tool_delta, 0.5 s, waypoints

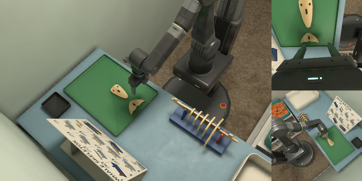R -55 1059 672, -6 100 -2, 64 6 77, 76. Base. Camera 1185, -6 85 52, 100 7 0

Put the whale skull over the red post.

R621461540493543503500 B500500500
